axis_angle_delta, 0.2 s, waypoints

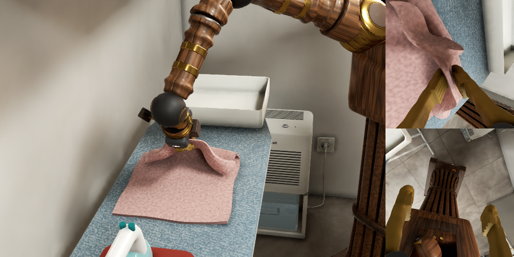R 365 15 1193, 0 0 -100, 0 -100 0, 100. L 199 631 945, 48 -47 -74, 53 -52 67, 5. Camera -731 1180 1566, 75 -46 -48, -54 -84 -4

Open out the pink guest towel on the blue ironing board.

right position: 0.0 0.0 0.0; rotation: 0.63 -0.77 0.03 0.1
left position: -2.5 2.6 0.9; rotation: -0.70 -0.70 0.15 0.1; gripper: 0.0
